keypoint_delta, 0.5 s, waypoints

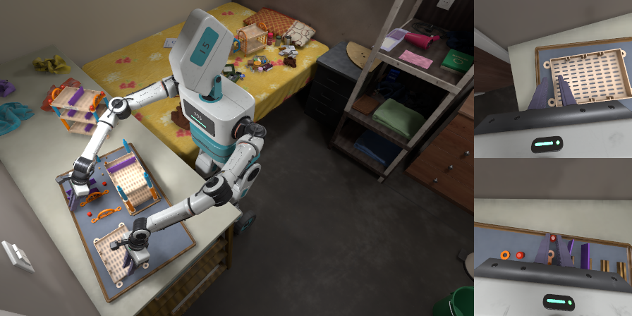R -737 1179 587, -44 84 -32, -59 0 81, 16. L -401 1152 300, -36 88 -29, -63 0 77, 27. Base. Camera 1218, 2 80 60, 100 -3 0

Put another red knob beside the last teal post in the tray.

R503456507483500521504500497 L500500500 B500500500
